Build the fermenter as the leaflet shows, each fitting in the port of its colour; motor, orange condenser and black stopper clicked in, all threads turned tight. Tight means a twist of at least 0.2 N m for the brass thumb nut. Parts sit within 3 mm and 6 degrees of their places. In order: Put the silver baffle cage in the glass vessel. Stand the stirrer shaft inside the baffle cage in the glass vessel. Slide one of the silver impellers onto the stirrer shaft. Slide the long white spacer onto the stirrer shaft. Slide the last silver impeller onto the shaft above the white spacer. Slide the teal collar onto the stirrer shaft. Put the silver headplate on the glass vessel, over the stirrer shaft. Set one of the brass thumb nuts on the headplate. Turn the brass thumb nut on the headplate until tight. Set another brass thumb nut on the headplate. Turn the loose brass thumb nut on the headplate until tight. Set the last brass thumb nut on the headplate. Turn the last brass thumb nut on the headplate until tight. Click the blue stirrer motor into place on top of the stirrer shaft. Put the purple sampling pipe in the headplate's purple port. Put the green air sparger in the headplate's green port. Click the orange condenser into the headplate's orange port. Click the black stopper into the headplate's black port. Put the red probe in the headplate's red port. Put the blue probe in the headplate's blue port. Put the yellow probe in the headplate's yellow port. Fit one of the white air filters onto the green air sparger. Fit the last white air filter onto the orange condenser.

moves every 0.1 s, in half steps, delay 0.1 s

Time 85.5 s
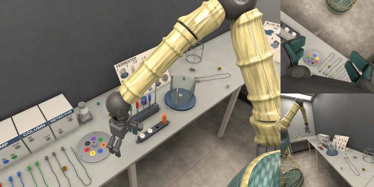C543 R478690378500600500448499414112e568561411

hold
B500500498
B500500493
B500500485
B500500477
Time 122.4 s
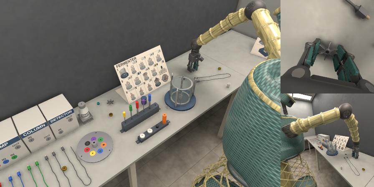C543 R603776621500600499411500455047e667632567

hold
R500492498
R499484496
R495462489502502500500
R490444474
R479432451500504500500e506440482
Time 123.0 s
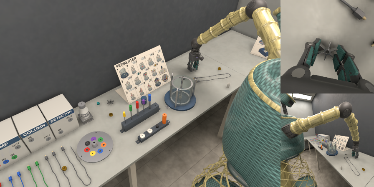C543 R602772620500600500410500456047e667629566

R471430433498508500500e501434477
R469434423500508498500e492430473
R466438417500508498500
R465440416498508498500
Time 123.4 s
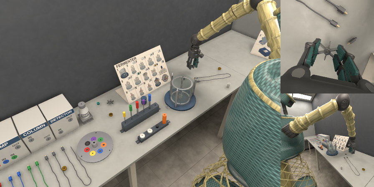C543 R597757607500600501408500460047e667614561

R465442416498510500500
R465442416498510500500e480438465
R465442416498508498500e480440465
R465442416500508498500e479440462
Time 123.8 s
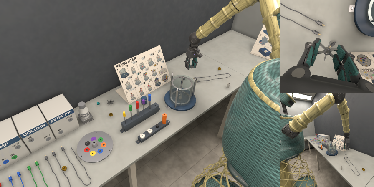C543 R589744589499600500406500467047e662599553

R465442416500508500500
R465442414498508500500
R465442416498508500500
R463442416498510500500e478448456
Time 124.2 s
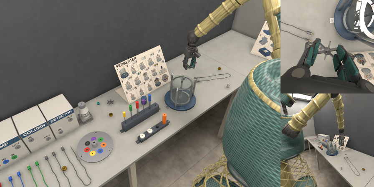C543 R581732570500600501404500472047e657585543

R463444416500510498500e480452455
R465448414500508498500
R462454410498508500500
R462464412498510500500
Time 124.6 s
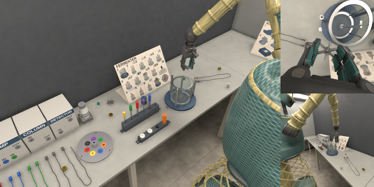C543 R573720552500600501402500479047e651573532

R466478419498508500500e464472459
R472490437498506500500e472482473
R480496455498504500500e478490482
R491498477500502500500e488496492
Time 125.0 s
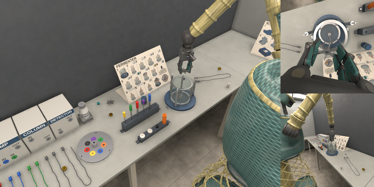C543 R565714535500600500401500485047e643566523

hold
hold
hold
hold
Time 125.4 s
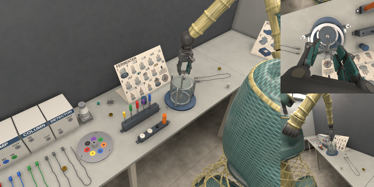C543 R564714532500600500401500486047e642565522

hold
R498514500
R498528500
R500530500
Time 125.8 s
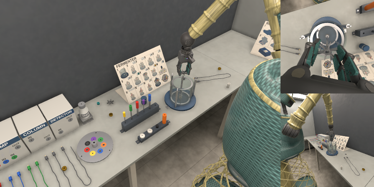C543 R564716532500600500401500486047e641566522

R500524500
R502520498
R502518498
R500512500
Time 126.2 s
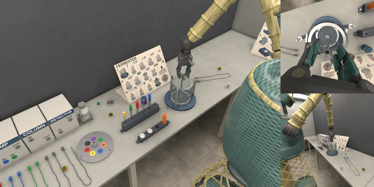C543 R564721532500600500401500486047e636568523

hold
hold
hold
R500524498
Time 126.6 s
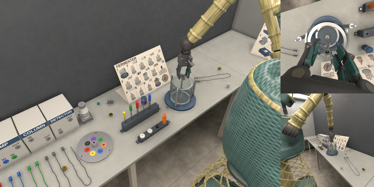C543 R564722532500600500401500486047e635568523

R500550498
R498566500e459534517
R500570500e455540518
R502566500e454536512
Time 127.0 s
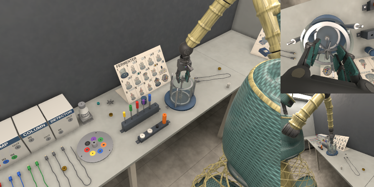C543 R564732532500600500401500486047e629573525

R502556500e456530506
R500540500e468520503
R498524500500500500511e480512500
Re490506500
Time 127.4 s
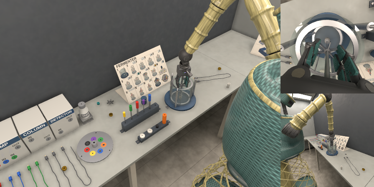C543 R564742532500600500401500486047e621579527

R500504500
hold
hold
hold
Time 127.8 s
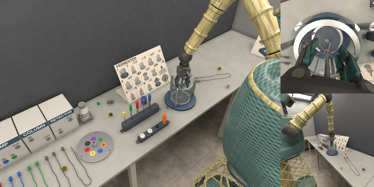C543 R564743532500600500401500486058e620580527

hold
hold
hold
R500500500
hold
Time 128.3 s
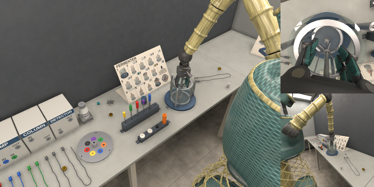C543 R564743532500600500401500486058e620580527

hold
hold
hold
R500476500
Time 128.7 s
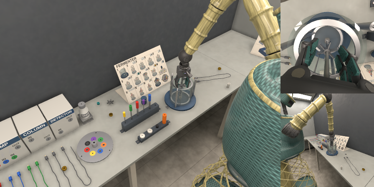C543 R564744532500600500401500486058e620580527

R500450500
R502430500
R502420498
R500416498e568462493
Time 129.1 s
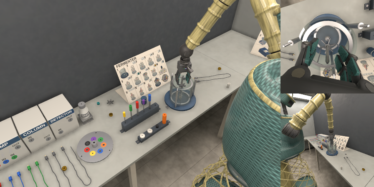C543 R564732532500600500401500486058e626574525

R504420501498500500482
R529436512498498500500
R559454524
R583486531500496500500e582490509
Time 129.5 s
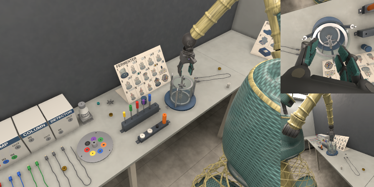C543 R569716534500600500401499485058e642566523

R596514536e576502518
R599528542502496498500e570508520
R601530539502494498500
R600534537500494498500
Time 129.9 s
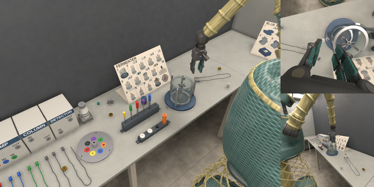C543 R590719542499600500402499482040e660566526

R598536538e559514518
R598542538502496498500e553518519
R596548538502496500500e549520520
R592550537502496500500e545522519
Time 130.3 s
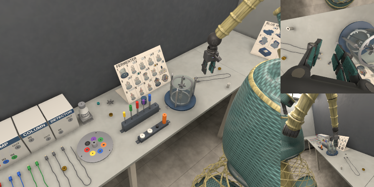C543 R612728550499600499402499479040e675570531

R592550535502496498500e541526520
R592550535502496498500e541526520
R592550535502494498500e543528519
R594550537
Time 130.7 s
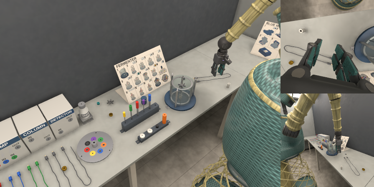C543 R632739557499600500403499475040e687576535

R592550537500496500500
R587548534500496500500e549534516
R581544531502496498500e540532514
R563534525e529524510
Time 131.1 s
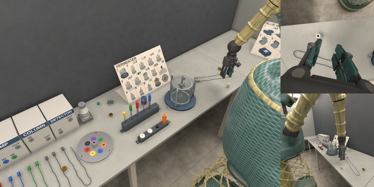C543 R652750565499600499404499472040e699584539

R542522515502498498500e520516506
R520510508e507506503
Re496500501
hold
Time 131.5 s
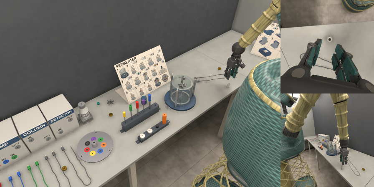C543 R660755568500600500404500471040e705589540

hold
hold
R501516487
R503534477500500502500
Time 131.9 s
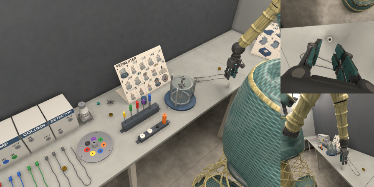C543 R660755567500600500404500471040e704588540

R501548477
R502556481e434526535
R501556487
R499548496
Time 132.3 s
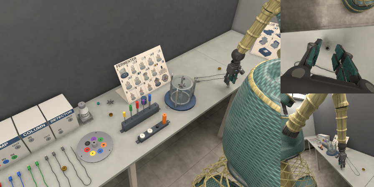C543 R661766563500600500404500471040e693592546

R498528500
R500508498
hold
R500496498500500500460
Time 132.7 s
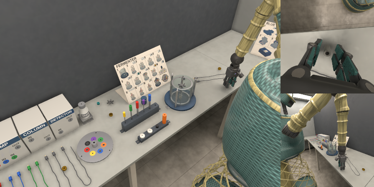C543 R661772563500600500404500471040e684596551

hold
hold
hold
hold
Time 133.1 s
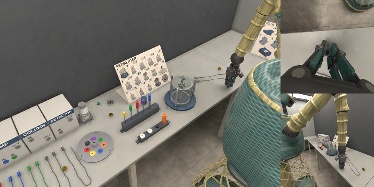C543 R661771563500600500404500471012e684596551

hold
R500492500
R498482498
R487462495e530474479
R473442490e532462470
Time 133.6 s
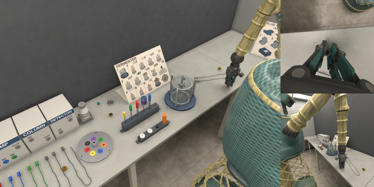C543 R660770563499600500404499471012e686595550

R449430481e515454466
R428430473e493454467
R418434471500498498500e479458472
R414438470e480464474
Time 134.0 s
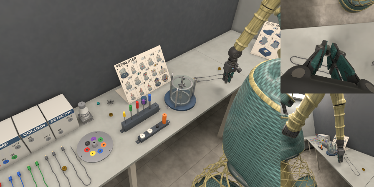C543 R650756559500600500404500471012e688585542

R414442472e478468476
R414442470e481470478
R412440470e481472478
R412440470e479474478
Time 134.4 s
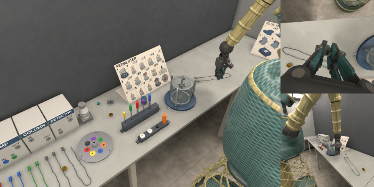C543 R631742553501600500405501470012e681577537

R414442470e479476480
R414442472498498502500e477478480
R412444472e475482481
R410446471e470484484
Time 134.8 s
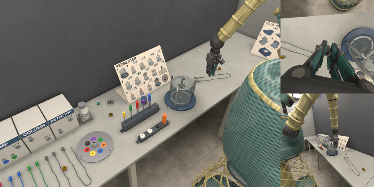C543 R612729547500600500405500470012e675570531

R407450467e462486486
R405456468e452488488
R402464466500498500500e444494490
R402470466e438496489
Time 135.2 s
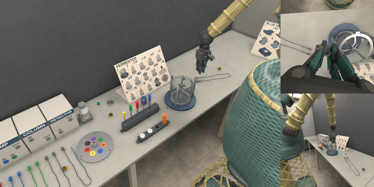C543 R591718540500600500405500469012e666567528

R405474470e438498489
R412478472e445500492
R431484476e458502493
R453488484
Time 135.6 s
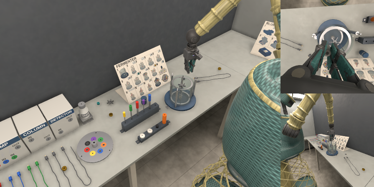C543 R571711534501600500405501469012e651566525

R478494493
hold
hold
hold
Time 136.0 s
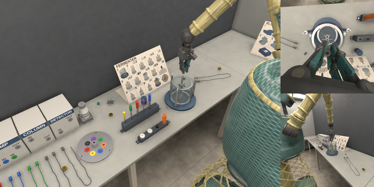C543 R564710532500600500405500469012e647566524

R500512500
R500522500
R500524500
R500522500
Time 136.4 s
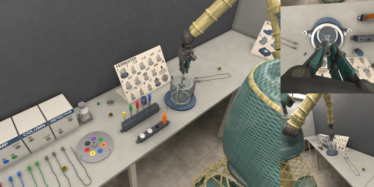C543 R564712532500600500405500468012e645567525

R502522500
R502520500
R500512500
hold
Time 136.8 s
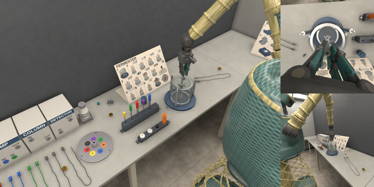C543 R565717532500600500405500469012e642569525

hold
R500498498
R500502498
R500520500e492512512
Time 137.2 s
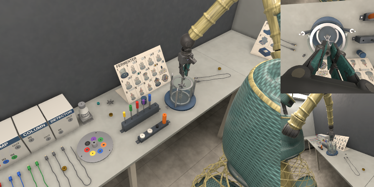C543 R565718532500600500405500469012e642569525

R500540500e479522517
R500554500e464524512
R498558500e457524509
R500560498e455526510
